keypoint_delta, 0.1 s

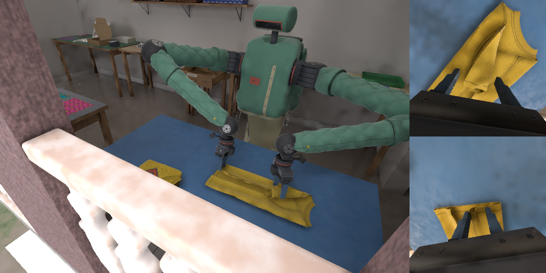R 91 696 779, -11 97 -19, 49 23 84, 35. L 326 689 629, 0 98 -20, 1 -20 -98, 79. Base. Camera 725, 1 56 83, 100 -1 0

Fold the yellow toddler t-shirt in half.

R496500493499499498499500498 L499499480 B500500500
